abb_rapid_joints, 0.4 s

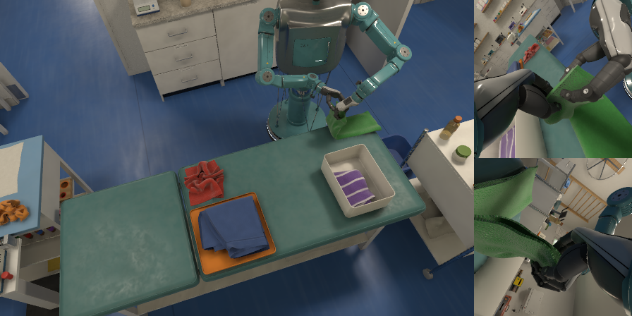R joints 56 10 -107 100 -49 -59 24, 433 127 870, 98 10 -18, -8 99 13, 24, tips 15 27 124, 21 66 125, 4 66 125. L joints 62 45 -67 100 82 -59 -30, 478 141 856, 0 3 -100, -27 96 3, 2, tips 16 -40 123, 22 -57 125, 4 -57 125. Torso joints 293. Base. Camera 1637 -316 2253, -54 -6 -84, -1 100 -7
T_ROB_R: MoveAbsJ [56.0,9.8,-106.8,99.9,-49.2,-58.8,24.2], vmax, fine, tool0;
T_ROB_R: g_MoveTo 24.1;
T_ROB_R: Set_thumb [15.0,26.7,124.2];
T_ROB_R: Set_index [21.0,66.0,125.1];
T_ROB_R: Set_middle [4.2,65.6,124.9];
T_ROB_L: MoveAbsJ [61.8,45.0,-66.6,99.7,81.6,-58.6,-29.9], vmax, fine, tool0;
T_ROB_L: g_MoveTo 1.7;
T_ROB_L: Set_thumb [15.5,-39.9,123.2];
T_ROB_L: Set_index [22.2,-56.6,124.7];
T_ROB_L: Set_middle [3.7,-56.6,125.0];
Set_torso [292.5];
Set_base [0.0,0.0,0.0];

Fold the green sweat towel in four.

T_ROB_R: MoveAbsJ [55.8,9.9,-106.9,100.5,-49.3,-59.3,23.9], vmax, fine, tool0;
T_ROB_R: g_MoveTo 31.7;
T_ROB_R: Set_thumb [15.0,23.2,124.0];
T_ROB_R: Set_index [21.0,70.1,125.0];
T_ROB_R: Set_middle [4.0,70.8,125.0];
T_ROB_L: g_MoveTo 0.0;
T_ROB_L: Set_thumb [18.9,-67.8,109.6];
T_ROB_L: Set_index [20.0,-38.0,116.1];
T_ROB_L: Set_middle [4.7,-46.1,119.7];
Set_base [0.1,0.0,0.0];
